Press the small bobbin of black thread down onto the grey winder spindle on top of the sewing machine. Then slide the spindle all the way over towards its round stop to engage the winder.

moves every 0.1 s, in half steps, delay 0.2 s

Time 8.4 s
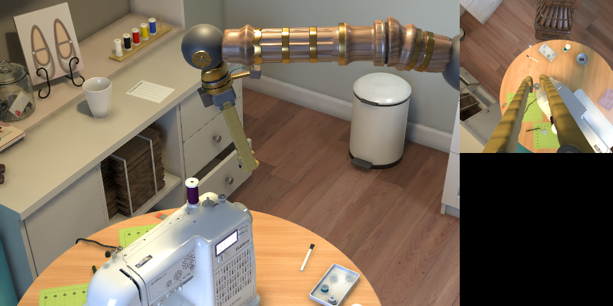C536 R500769608527596505518500402020

R461482442498536498500
R459498438498534500500
R461518442498522500500
R465532452498510498500
R480536472
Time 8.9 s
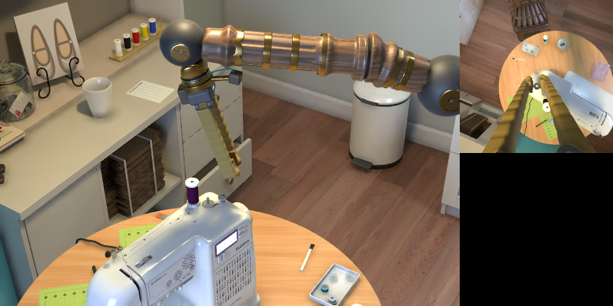C536 R489767591527596497488500401020

R494528490
R500514498
R500506500500500502500
hold
hold
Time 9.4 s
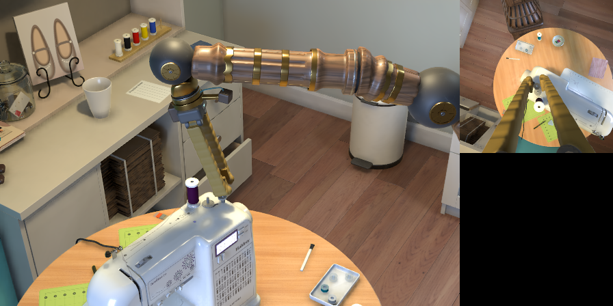C536 R487772589527596496487500401020

hold
R490504502
R478510502
R474516502
R478516502
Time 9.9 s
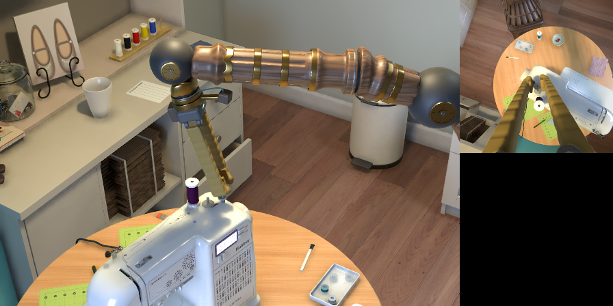C536 R485773589527596496487500401020

R484516502
R492512502
R498506502
hold
R500500500
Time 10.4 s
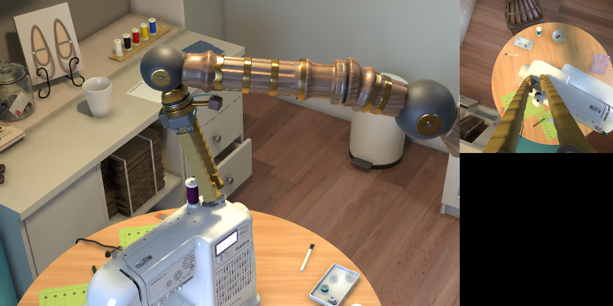C536 R481777590527596496487500401020

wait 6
R498500502
hold
R498502502
R500504500
R500508500
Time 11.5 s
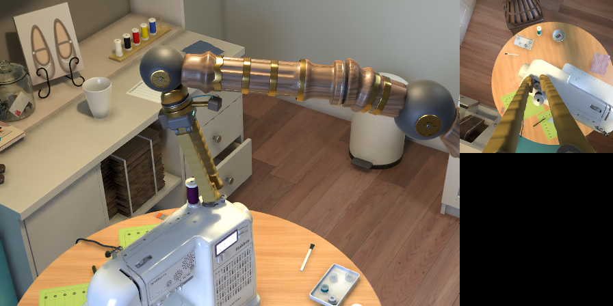C536 R481777590527596496487500401020

R500506500
R500504500
hold
hold
R500502500500500500495
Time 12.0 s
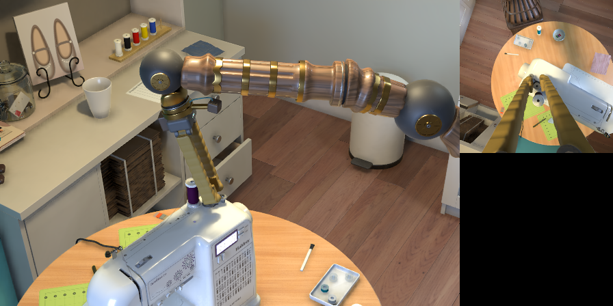C536 R481778590527596496487500401020

R500504500
R500506500
R500508500
hold
hold
hold
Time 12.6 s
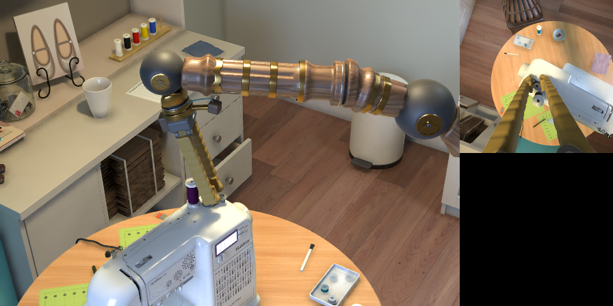C536 R481779590527596496487500401020

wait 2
R502510500500496500500
R502516500500490502500
R500514502500482504500
R500510502500474504500
R500508502500468506500
R500508502500466506500
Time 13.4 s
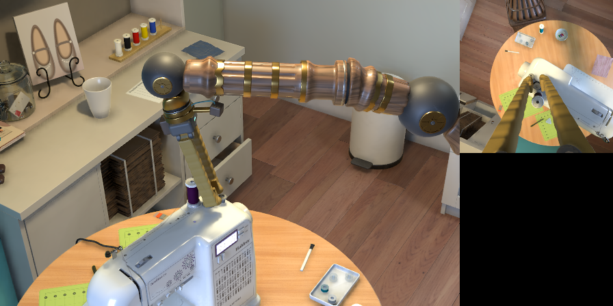C536 R481781591525597499499499400020

R500508502500466506500
R500508502500468504500
R500512502500476502500
R500516500498484500500
R500516500
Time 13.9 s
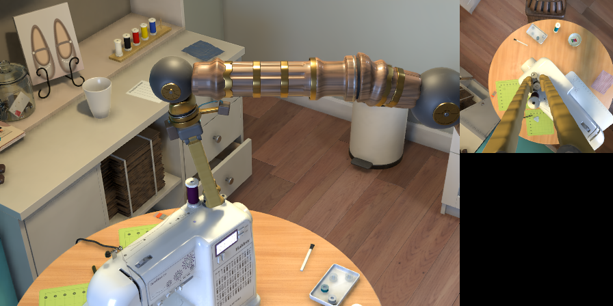C536 R481782592520598506527500404020

R500516500500496500500
hold
hold
R504512500
R508508502
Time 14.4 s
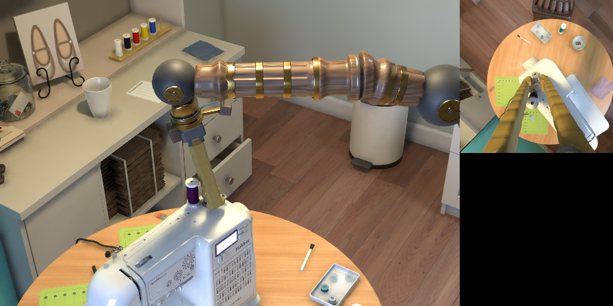C536 R481783592519598506531500405020

R512508502
R516506504
R518506504
R516506504
R512506504
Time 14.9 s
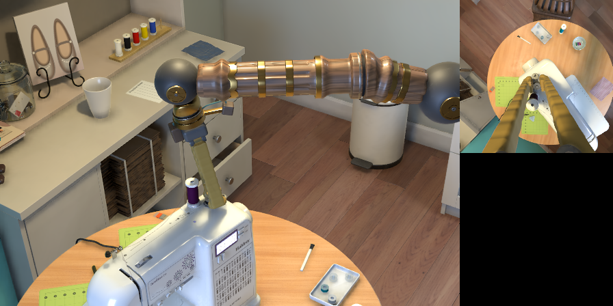C536 R483783592519598506531500405020

R508506502
hold
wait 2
R508506502
hold
R510506502
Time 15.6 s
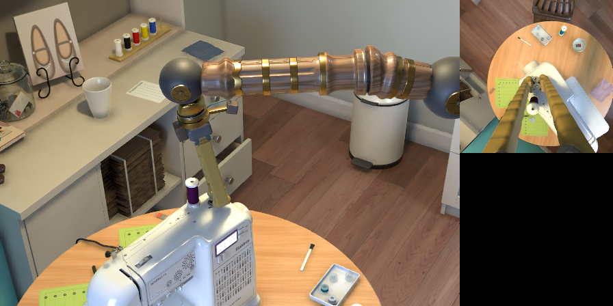C536 R484783593519598506531500405020

hold
hold
hold
hold
R506504502
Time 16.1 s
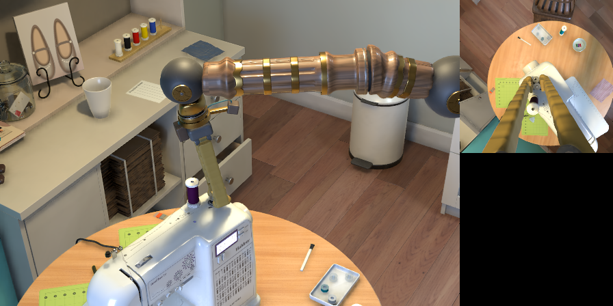C536 R484783593518598506531500405020

R504502500500502496512
hold
R504502500500500498500
hold
hold
hold
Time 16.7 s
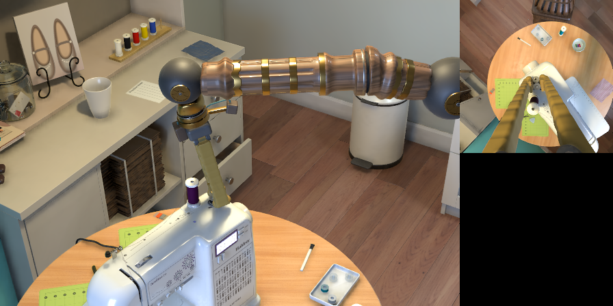C536 R484783593519598506531500405021

R500498500
hold
R500496500
R500480500500500502500
R498462500500500504500
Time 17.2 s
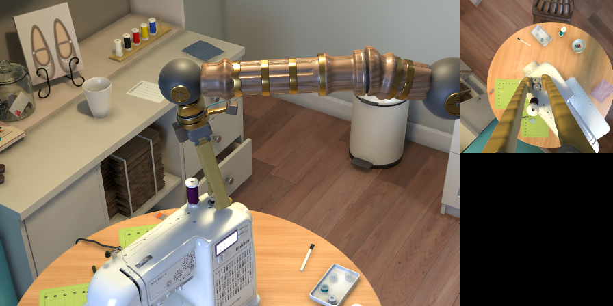C536 R485783593520598506531500405032

R498444500498500510500
R500436500498498518500
R508434500498498526500
R514442498498500530500
R524448500498500530500
